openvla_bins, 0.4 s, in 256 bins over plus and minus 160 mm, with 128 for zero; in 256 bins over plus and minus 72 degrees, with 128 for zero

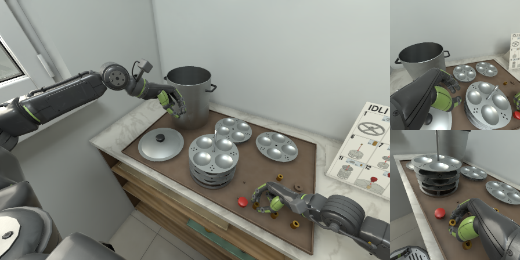R 210 248 545, -47 68 55, -10 -67 74, 12, tips 15 34 124, 24 61 125, 7 60 125, -10 40 63, -21 39 57. L -53 -59 563, 53 77 36, -45 61 -66, 12, tips 15 -33 124, 24 -60 125, 6 -60 125, -10 -40 66, -22 -39 59. Base. Camera 1440, 0 -73 -68

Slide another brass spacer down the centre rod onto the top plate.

126 114 117 128 129 129 0 128 128 128 128 127 128 128 128 128 128 128 124 128 129 126 128 128 128 128 128 128 32 128 128 128 128 128 128 128 128 128 128 128 128 128 128 128 128 128 128
